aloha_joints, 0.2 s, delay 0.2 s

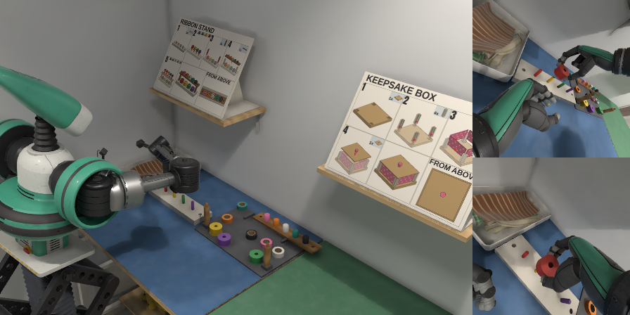R joints 90 16 -96 83 51 -62 68, 582 51 112, -2 3 -100, 98 18 -1, 41, tips 15 18 124, 24 74 125, 6 74 125, -10 42 56, -22 41 51. L joints 0 13 5 108 73 -63 29, 460 106 90, -6 -97 -24, -96 -1 26, 22, tips 15 -28 124, 21 -66 126, 4 -66 125, -13 -66 122, -27 -68 109. Torso joints 243. Base. Camera -641 -1279 1165, 68 56 -47, 64 -77 1
[0.000, 0.226, 0.080, 1.883, 1.282, -1.104, 0.506, 0.23, 0.015, -0.028, 0.124, 0.021, -0.066, 0.126, 0.004, -0.066, 0.125, -0.013, -0.066, 0.122, -0.027, -0.068, 0.109, 1.563, 0.284, -1.669, 1.440, 0.883, -1.089, 1.187, 0.42, 0.015, 0.018, 0.124, 0.024, 0.074, 0.125, 0.006, 0.074, 0.125, -0.010, 0.042, 0.056, -0.022, 0.041, 0.051, 0.243, 0.000, 0.000, 0.000]

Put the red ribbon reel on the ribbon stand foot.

[-0.001, 0.225, 0.080, 1.882, 1.282, -1.103, 0.504, 0.23, 0.015, -0.028, 0.124, 0.021, -0.065, 0.125, 0.004, -0.066, 0.125, -0.013, -0.066, 0.122, -0.027, -0.068, 0.109, 1.527, 0.097, -1.669, 1.233, 0.868, -1.069, 1.183, 0.27, 0.016, 0.036, 0.120, 0.023, 0.064, 0.123, 0.006, 0.065, 0.122, -0.011, 0.042, 0.056, -0.021, 0.041, 0.051, 0.244, 0.000, 0.000, 0.000]
